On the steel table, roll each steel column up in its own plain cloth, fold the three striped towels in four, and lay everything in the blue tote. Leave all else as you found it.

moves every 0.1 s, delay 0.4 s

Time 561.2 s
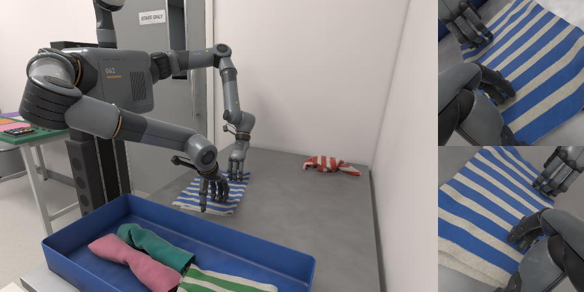C519 R496609424494599486544515589069t517504624i527590625m506590625r484590621e421518372 L521609485505599515531484594070t517496624i527410625m506410625r484410621e505491554

hold
R500501500
hold
R500500500 L500499500
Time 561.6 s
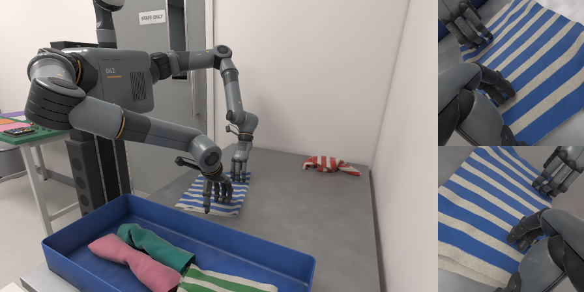C519 R499609423494599486544515589070t517504624i527590625m506590625r484590621e423519373 L524609483505599515531484594070t517496624i527410625m506410625r484410621e506493553

R499494500 L500493500e499495501
R498488501 L499488501e498491502
R497487502 L497487501e497490504
R496489502500499500500t500502500i500497500m500497500r500497500 L495489502t500499500i500502500m500503500r500503500e497493505
R494493503502495499500t500504500m500499499 L491493503498501501500i500501500m500501500e496497509
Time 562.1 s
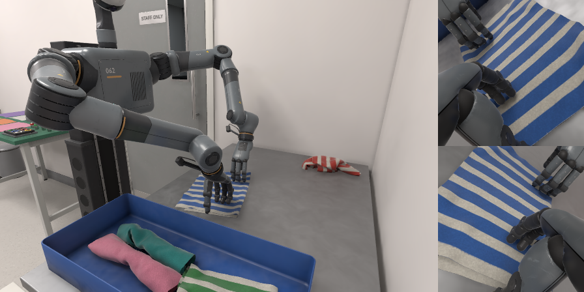C519 R499609423493599486544515589070t517504624i527590625m506590625r484590621e422518373 L524607483505599515531484594070t517496624i527410625m506410625r484410621e506492553

R490496504505492499500t500510500i500494500m500497499r501494500 L485496503495503502500t500492500i500504500m500503500r500505500e495500513
R485497506506490499500t500504500m500496500r500496500 L477497504494503503500t500497500m500504500
R482497508506489498500t500504500m500498500r501494500 L470497505495503502500t500497500i500504500m500505500r500505500
R479498510506489498500t500510499i499493500m500495500 L464498505495503502500t500498500i500504500m500505500r500504500
